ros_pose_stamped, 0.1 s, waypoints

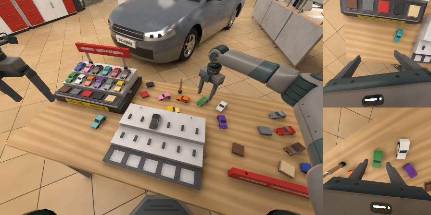R 711 -266 67, 0 0 -100, -80 -61 0, 70. L 505 521 238, 0 0 -100, 0 -100 0, 128. Base. Head 0 48. Camera 134 1 596, 67 0 -75, 0 -100 0
right_pose: {position: {x: 0.7107, y: -0.2656, z: 0.0667}, orientation: {x: 0.896, y: -0.444, z: 0.000, w: 0.001}}
right_gripper: {position: 0.0704}
left_pose: {position: {x: 0.5049, y: 0.5206, z: 0.2385}, orientation: {x: 1.000, y: 0.000, z: 0.002, w: 0.001}}
left_gripper: {position: 0.1280}
base: {forward: 0.0000, left: 0.0000, turn_left: 0.000}
head: {pan: 0.001, tilt: 0.837}

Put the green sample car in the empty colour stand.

right_pose: {position: {x: 0.7116, y: -0.2660, z: 0.0239}, orientation: {x: 0.898, y: -0.441, z: -0.001, w: 0.000}}
left_pose: {position: {x: 0.5049, y: 0.5211, z: 0.2384}, orientation: {x: 1.000, y: 0.001, z: -0.001, w: 0.000}}
base: {forward: -0.0003, left: 0.0002, turn_left: 0.000}
head: {pan: -0.002, tilt: 0.837}
